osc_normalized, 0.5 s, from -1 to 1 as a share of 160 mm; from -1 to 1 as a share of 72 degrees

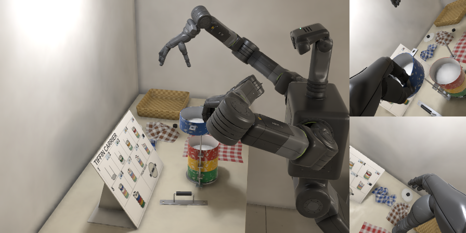R 538 -253 455, 0 0 -100, 100 0 0, 96, tips 15 -12 123, 21 106 124, 4 106 125, -13 107 122, -28 104 102. L 346 6 330, 21 -6 -98, -85 48 -21, 0, tips 17 -38 124, 22 -51 126, 7 -47 124, -12 -47 121, -27 -51 109. Base. Camera 243 1237 954, 18 -88 -44, -98 -20 0

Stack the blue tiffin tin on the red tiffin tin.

[-0.002, -0.005, 0.000, 0.000, 0.000, 0.000, -1.00, 0.000, 0.000, 0.000, 0.000, 0.000, 0.000, 0.000, 0.000, 0.000, 0.000, 0.000, 0.000, 0.000, 0.000, 0.000, -0.085, -0.542, -0.016, 0.000, 0.000, 0.000, 0.99, 0.000, 0.000, 0.000, 0.000, 0.000, 0.000, 0.000, 0.000, 0.000, 0.000, 0.000, 0.000, 0.007, 0.003, -0.001, 0.000, 0.000, 0.000]
